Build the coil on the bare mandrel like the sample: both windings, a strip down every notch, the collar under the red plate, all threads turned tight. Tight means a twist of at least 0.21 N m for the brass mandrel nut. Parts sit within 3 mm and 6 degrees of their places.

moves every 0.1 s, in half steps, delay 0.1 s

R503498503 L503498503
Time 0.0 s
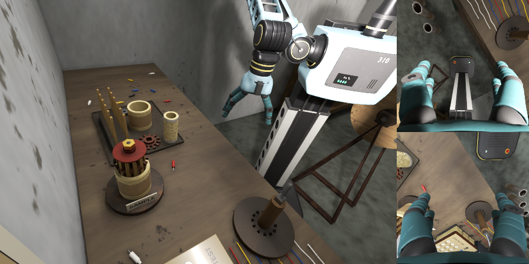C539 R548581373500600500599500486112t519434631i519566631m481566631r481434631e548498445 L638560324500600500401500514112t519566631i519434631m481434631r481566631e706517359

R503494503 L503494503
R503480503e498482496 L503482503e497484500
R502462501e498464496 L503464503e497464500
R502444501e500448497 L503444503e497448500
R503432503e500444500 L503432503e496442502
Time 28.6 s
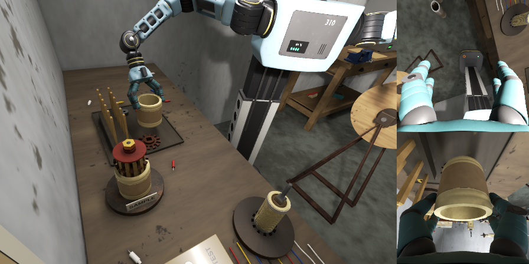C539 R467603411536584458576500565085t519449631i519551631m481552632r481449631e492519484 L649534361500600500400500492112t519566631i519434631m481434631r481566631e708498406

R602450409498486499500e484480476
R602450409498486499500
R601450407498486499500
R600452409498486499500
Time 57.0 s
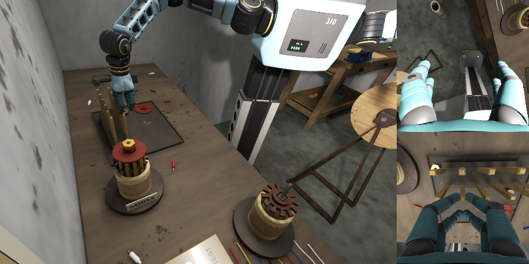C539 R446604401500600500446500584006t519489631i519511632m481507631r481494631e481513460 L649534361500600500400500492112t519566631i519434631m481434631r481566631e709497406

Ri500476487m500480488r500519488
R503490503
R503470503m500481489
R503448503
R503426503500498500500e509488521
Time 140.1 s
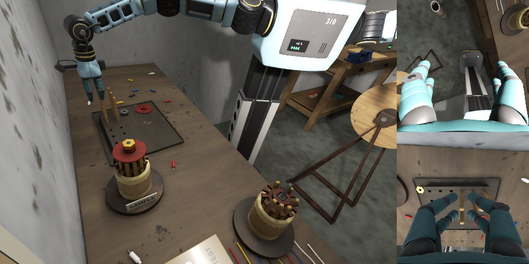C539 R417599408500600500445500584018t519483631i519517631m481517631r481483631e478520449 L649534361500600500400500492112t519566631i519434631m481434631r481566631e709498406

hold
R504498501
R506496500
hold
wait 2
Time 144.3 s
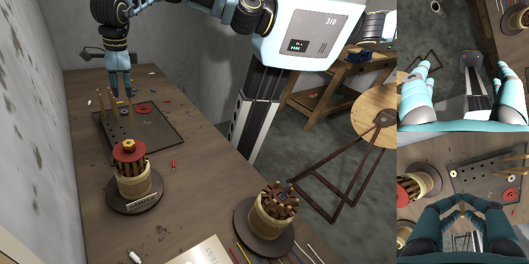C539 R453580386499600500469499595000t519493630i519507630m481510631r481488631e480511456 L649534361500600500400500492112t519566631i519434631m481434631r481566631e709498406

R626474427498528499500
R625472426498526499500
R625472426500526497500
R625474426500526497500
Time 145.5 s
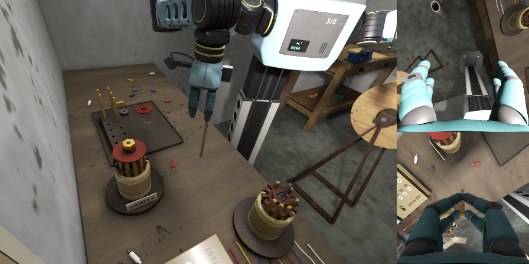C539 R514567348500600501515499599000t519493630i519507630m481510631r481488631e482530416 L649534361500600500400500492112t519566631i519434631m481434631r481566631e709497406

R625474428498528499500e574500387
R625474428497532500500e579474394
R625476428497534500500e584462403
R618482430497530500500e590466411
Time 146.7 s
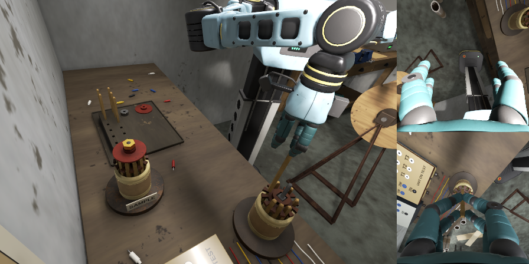C539 R555565323500600500543500590000t519493630i519507630m481510631r481488631e509528383 L649534361500600500400500492112t519566631i519434631m481434631r481566631e709497406

hold
hold
hold
hold
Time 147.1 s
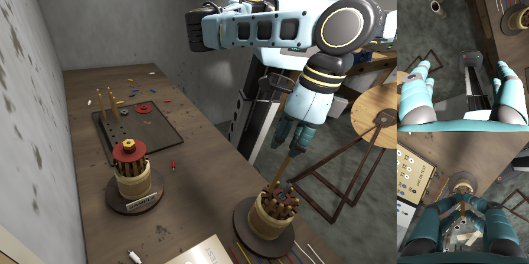C539 R555565323500600500543500590000t519493630i519507630m481510631r481488631e509528383 L649534361500600500400500492112t519566631i519434631m481434631r481566631e709497406

R499498504
hold
R499500504
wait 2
R500498503
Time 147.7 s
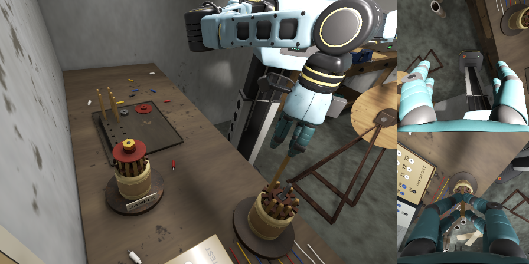C539 R554565324500600500543500590000t519493630i519507630m481510631r481488631e509528383 L649534361500600500400500492112t519566631i519434631m481434631r481566631e709497406

hold
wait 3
R500508503
R500518503501500498500
R500530503
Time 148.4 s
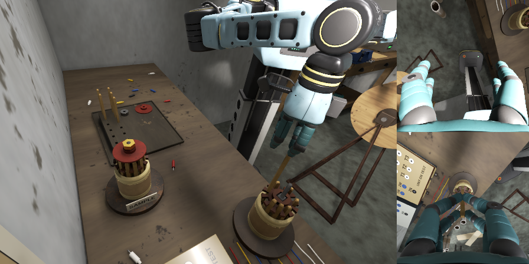C539 R554565324500600500543500590000t519493630i519507630m481510631r481488631e509528383 L649534361500600500400500492112t519566631i519434631m481434631r481566631e709497406

R500538503
R500548503
R500556503
R500566503
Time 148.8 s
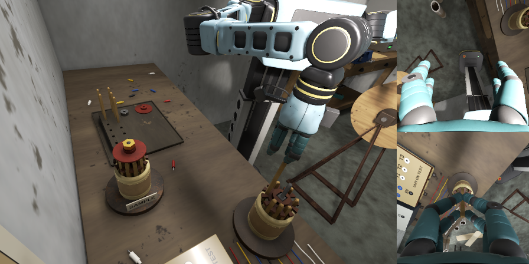C539 R554571324501600501543499590000t519493630i519507630m481510631r481488631e508530384 L649534361500600500400500492112t519566631i519434631m481434631r481566631e709497406

R500574503
R500588503
R500596503
R500592503
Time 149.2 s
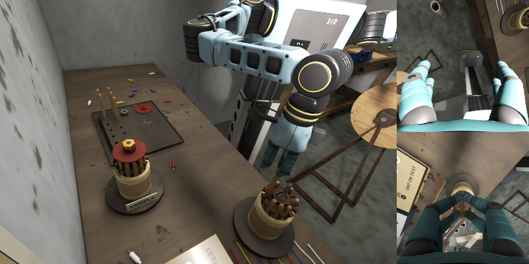C539 R554583324501600501543499590000t519493630i519507630m481510631r481488631e508535385 L649534361500600500400500492112t519566631i519434631m481434631r481566631e709497406

R499578504
R500558503
R500544503
R500528503
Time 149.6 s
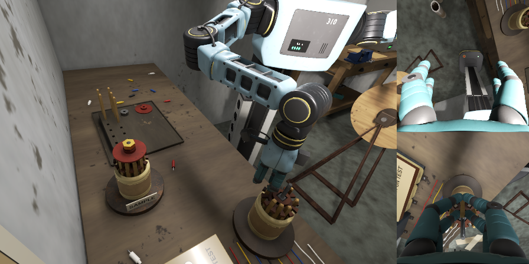C539 R554597324501600501543499590000t519493630i519507630m481510631r481488631e508540385 L649534361500600500400500492112t519566631i519434631m481434631r481566631e709497406

hold
hold
hold
hold
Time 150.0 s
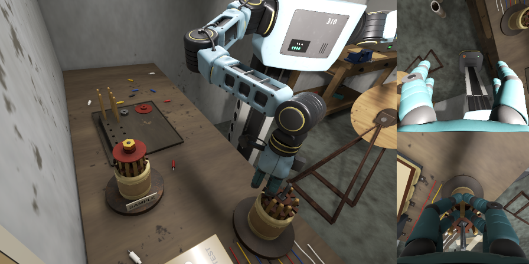C539 R554601324501600501543499590000t519493630i519507630m481510631r481488631e509541386 L649534361500600500400500492112t519566631i519434631m481434631r481566631e709497406

Rt500501500i500498500m500496499r500505499
Rt500496500i500503500m500500499r500501499
Rt500492501i500508501m500505500r500496500
R500494503t500491500i500510500m500506500r500495500
R500478503m500506500r500495500
R496458505t500497500i500504500m500503500r500497500
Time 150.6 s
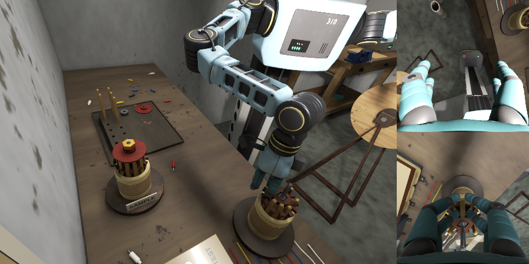C539 R554601324501600501543499590010t519486631i519513631m481514631r481485631e509541386 L649534361500600500400500492112t519566631i519434631m481434631r481566631e709497406

R473448522r500499500
R446450541500498500500
R417464563500488500500
R398478576500476500500
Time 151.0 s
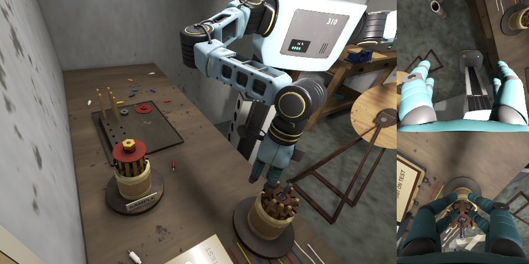C539 R551594326501600500543500590017t519483631i519516631m481517631r481483631e504539388 L650535361500600500400500492112t519566631i519434631m481434631r481566631e709497406

R386488584502468501500
R383492587502466501500
R383496587502466501500
R383498587502468501500
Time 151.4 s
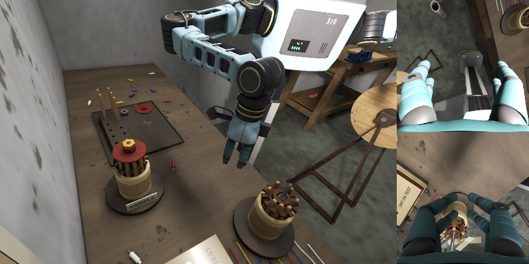C539 R533591338500600500529500596017t519483631i519516631m481517631r481483631e490535402 L649534361500600500400500492112t519566631i519434631m481434631r481566631e709497406

R383500587502470501500
R383500587502472501500
R383500587502474501500
R384498585500474500500
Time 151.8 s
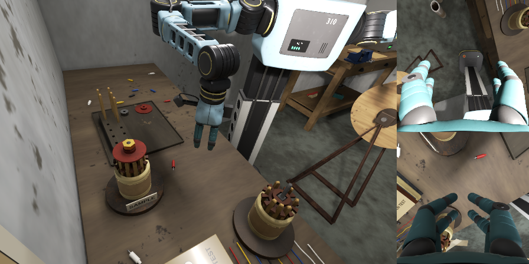C539 R514591352500600500512500599017t519483631i519516631m481517631r481483631e480529421 L649534361500600500400500492112t519566631i519434631m481434631r481566631e709497406

R386498586500474500500
R386498586500474500500e495458601
R386500586502474501500
R386500586502472501500
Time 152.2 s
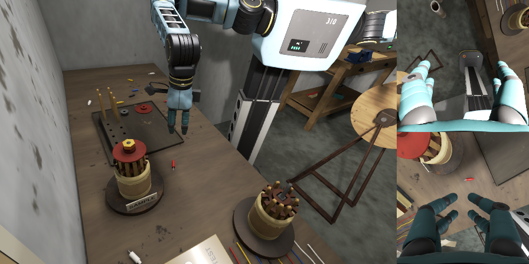C539 R495591365501600500497500600017t519483631i519516631m481517631r481483631e477521439 L649534361500600500400500492112t519566631i519434631m481434631r481566631e709497406

R386500586502472501500
R384498585502472501500
R384498585500474503500
R384498585500474503500e515486556
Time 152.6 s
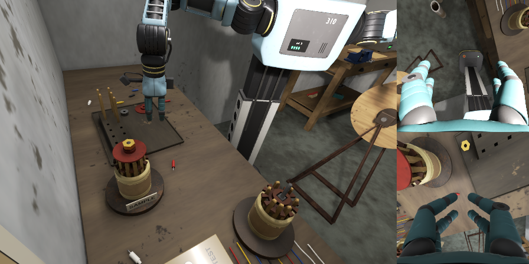C539 R476591379501600500482500598017t519483631i519516631m481517631r481483631e479515453 L649534361500600500400500492112t519566631i519434631m481434631r481566631e709497406

R386498586499472502500
R386498586500472500500
R386500586502470501500
R386500586502468501500
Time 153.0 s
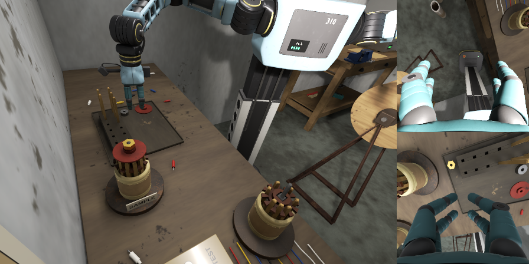C539 R457591392501600500467501594017t519483631i519516631m481517631r481483631e481513461 L649534361500600500400500492112t519566631i519434631m481434631r481566631e709497406

R386502586500466503500
R388504583500468503500
R401514575500476503500e495520496
R418522561
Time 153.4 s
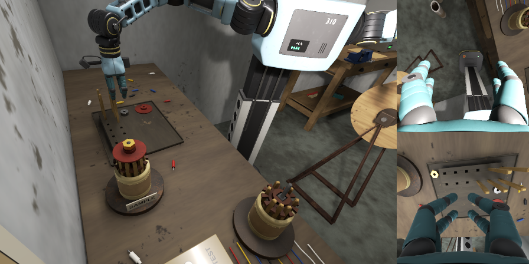C539 R437592406501600500451501587017t519483631i519516631m481517631r481483631e482513464 L649534361500600500400500492112t519566631i519434631m481434631r481566631e709497406

R448530539
R475534520
R493526508
hold
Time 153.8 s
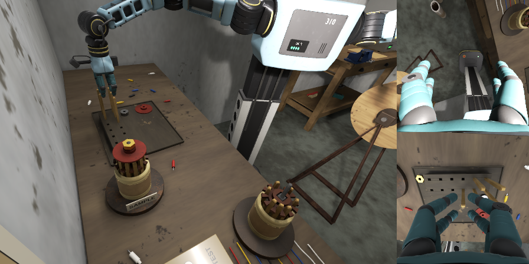C539 R426597414500600500446500584017t519483631i519516631m481517631r481483631e481517462 L649534361500600500400500492112t519566631i519434631m481434631r481566631e709497406

hold
hold
hold
hold
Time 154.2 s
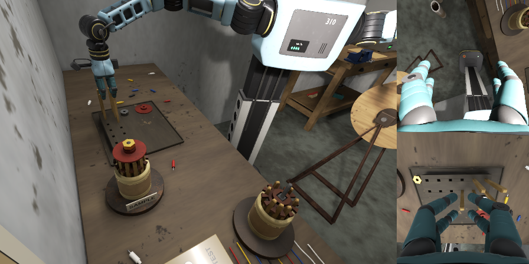C539 R426599414500600500446500584017t519483631i519516631m481517631r481483631e481517461 L649534361500600500400500492112t519566631i519434631m481434631r481566631e709497406

hold
R503498500
hold
hold
R504498501
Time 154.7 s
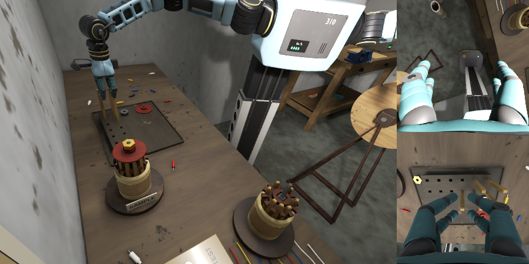C539 R426599414500600500446500584017t519483631i519516631m481517631r481483631e481517461 L649534361500600500400500492112t519566631i519434631m481434631r481566631e709497406

hold
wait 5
R500510503
R500520503
R502528501498498499500
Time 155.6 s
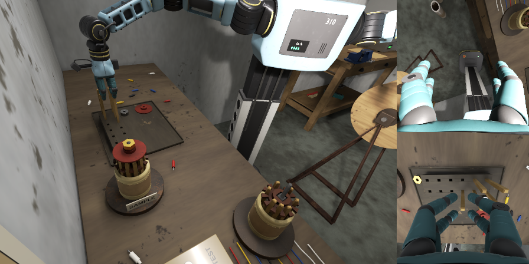C539 R427599414500600500446500584017t519483631i519516631m481517631r481483631e481517461 L649534361500600500400500492112t519566631i519434631m481434631r481566631e709497406

R502526501
R502518501
R502508501500500500500
R502502501
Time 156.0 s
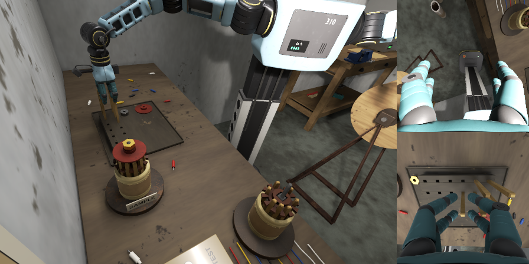C539 R427604413501600500445500584017t519483631i519516631m481517631r481483631e480518460 L649534361500600500400500492112t519566631i519434631m481434631r481566631e709497406

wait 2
Rt500505500i500496500m500495500r500504500
hold
Rt500505500i500496500r500504500
Rt500505500i500496500m500495500r500504500
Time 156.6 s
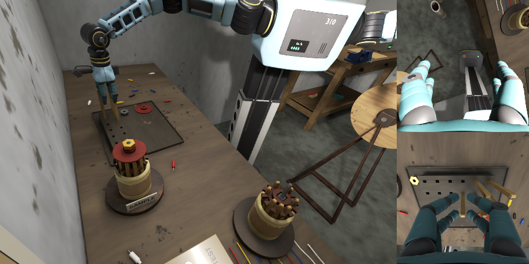C539 R426604413500600500445500584011t519487631i519514631m481514631r481485631e480519459 L649534361500600500400500492112t519566631i519434631m481434631r481566631e709497406

Rt500505500i500496500m500495500r500504500
Rt500505500i500496500m500495500r500504500
Rt500505500i500496500m500501500r500499500
Ri500496500
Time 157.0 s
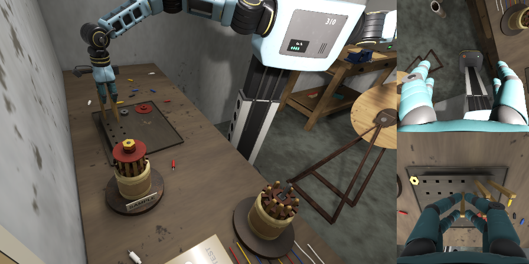C539 R426604413500600500445500584001t519493631i519510631m481511632r481488631e480519459 L649534361500600500400500492112t519566631i519434631m481434631r481566631e709497406

R503488503i500496500
R503466503t500502498i500497498m500494498r500505498
R503440503t500504498i500495498m500492498r500508498
R503422503r500507498e509484521
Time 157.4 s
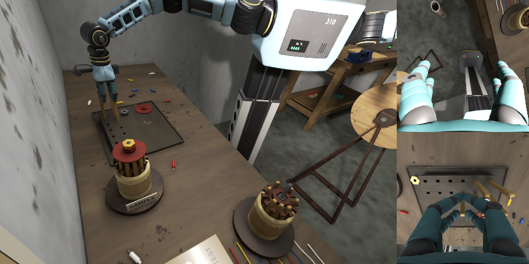C539 R426602413500600500445500584000t519495631i519508631m481511631r481487631e480518460 L649534361500600500400500492112t519566631i519434631m481434631r481566631e709497406

R519418490e510482522
R547424467e510480519
R578436443500504500500i500495498e510478516
R598448426500510500500
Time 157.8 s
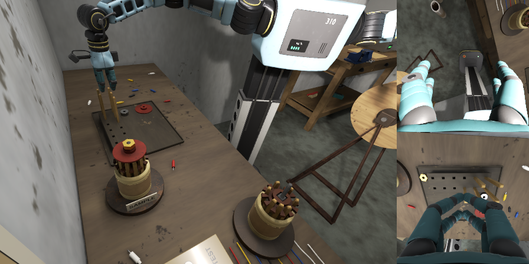C539 R429590412500600500445500584000t519495631i519508631m481506630r481492630e482515464 L649534361500600500400500492112t519566631i519434631m481434631r481566631e709497406

R610458418500516500500
R614464416501518498500i500496498
R617466416500516497500t500503499
R616466415498514499500
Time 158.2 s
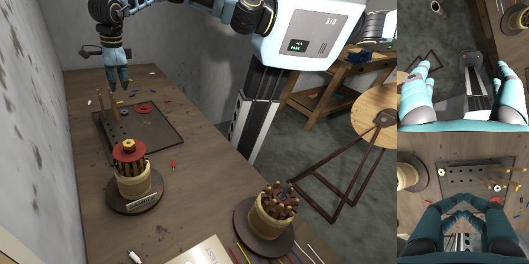C539 R445582399499600500451499587000t519495631i519508631m481506630r481492630e483511464 L649534361500600500400500492112t519566631i519434631m481434631r481566631e709497406

R619468415498514499500e486512464
R619470415498514499500
R617468413498514499500
R616468415500512497500
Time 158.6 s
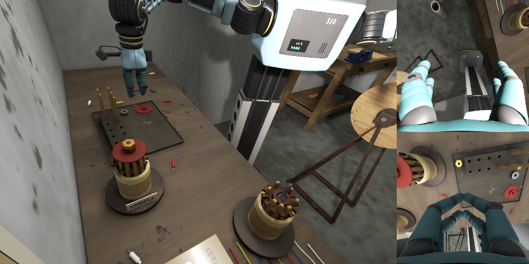C539 R464577385499600500458500591000t519495631i519508631m481506630r481492630e481512459 L649534361500600500400500492112t519566631i519434631m481434631r481566631e709497406

R616468415500512497500
R617470416498512499500t500502498
R616470415498514499500i500496498
R617468416498514499500t500502499
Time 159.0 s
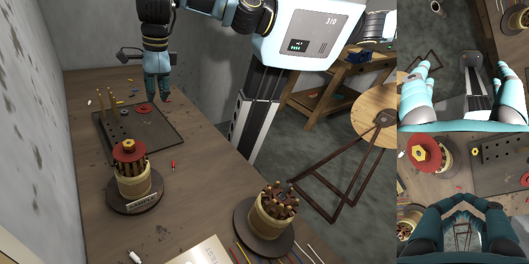C539 R483572370500600500465500594000t519495631i519508631m481506630r481492630e478516447 L649534361500600500400500492112t519566631i519434631m481434631r481566631e709497406

R616468415500514500500
R617468416500512500500
R616468415498512499500
R616468415498512499500
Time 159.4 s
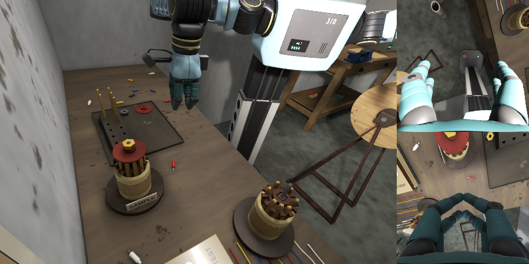C539 R501567356500600500472499596000t519495631i519508631m481506630r481492630e478524428 L649534361500600500400500492112t519566631i519434631m481434631r481566631e709497406

R617468416498514499500
R617468416500514500500e567520373
R617470416500514500500e575494380
R617470416499514502500e578470391
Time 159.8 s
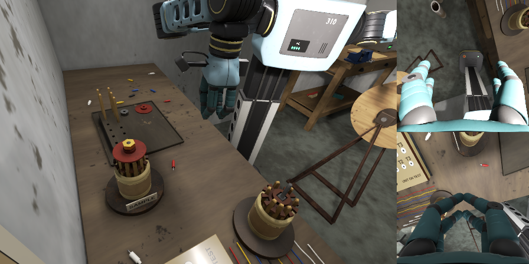C539 R520562342500600501480499598000t519495631i519508631m481506630r481492630e487531407 L649534361500600500400500492112t519566631i519434631m481434631r481566631e709497406

R616470418497514500500e582458402
R616470418497516500500t500502499e593450411 Le500500497
R609476420497514500500i500497499e596454422
R600486427497510500500e598462429
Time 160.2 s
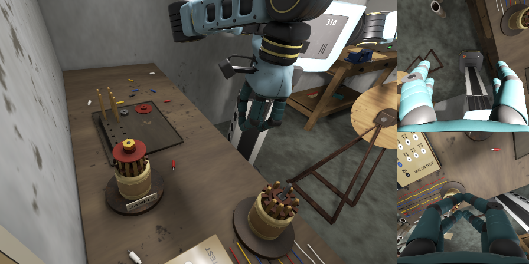C539 R539558328500600501488499599000t519495631i519508631m481506630r481492630e500525390 L649534361500600500400500492112t519566631i519434631m481434631r481566631e709497406

R575502443
R544520467
R519528487i500497498
R503522500
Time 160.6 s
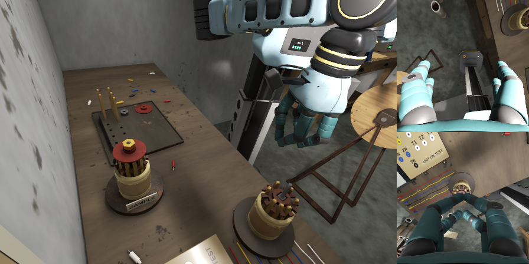C539 R553557317500600501492499600000t519495631i519508631m481506630r481492630e514521380 L650535361500600500400500492112t519566631i519434631m481434631r481566631e709497406

hold
hold
hold
hold
